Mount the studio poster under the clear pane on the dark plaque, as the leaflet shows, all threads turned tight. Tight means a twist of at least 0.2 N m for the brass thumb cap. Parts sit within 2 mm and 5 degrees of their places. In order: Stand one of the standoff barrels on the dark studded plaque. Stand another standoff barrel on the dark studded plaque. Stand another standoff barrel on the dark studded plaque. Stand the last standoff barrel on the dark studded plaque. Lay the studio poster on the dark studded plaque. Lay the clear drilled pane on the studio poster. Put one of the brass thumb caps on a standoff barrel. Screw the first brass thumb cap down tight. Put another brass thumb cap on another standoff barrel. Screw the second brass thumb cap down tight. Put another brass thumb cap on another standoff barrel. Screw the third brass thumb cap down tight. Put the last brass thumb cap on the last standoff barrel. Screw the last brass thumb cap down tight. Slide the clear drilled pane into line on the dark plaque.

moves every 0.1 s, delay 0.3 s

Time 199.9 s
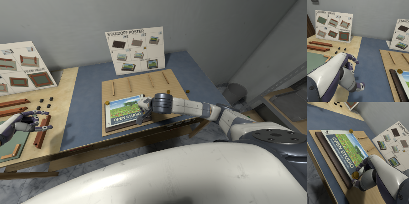C556 R489631319501600500432500573017t512524624i519567625m507545569r490542562l479541556e584611305 L379611298548577542566500425038t511491624i521412625m505464572r491466563l480465559e370528192 E485556

Rt505511499i496490498
Rt508511499i493490497
Rt509506499i495493498
Ri495493498
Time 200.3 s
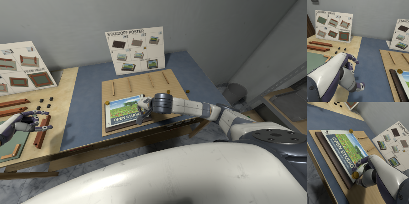C556 R489631319501600500432500573004t500533624i531559625m507545569r490542562l479541556e584611305 L379611298548577542566500425038t511491624i521412625m505464572r491466563l480465559e369528192 E485556

Rt509505499i495494498
Rt510506499i494494497
Rt511506498i494494497
Rt511507498i494493497
